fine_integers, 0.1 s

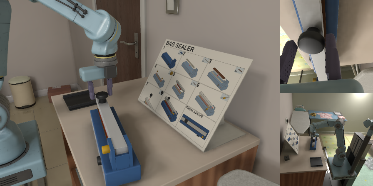R 411 -197 133, -1 1 -100, 100 0 -1, 46. Base. Camera 210 -789 398, 43 81 -40, 88 -48 -2
41067,-19704,13340,-22179,-22123,-12,4604,0,0,0

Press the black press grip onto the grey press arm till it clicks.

40785,-19356,15841,-22207,-22103,12,4605,5,-15,0
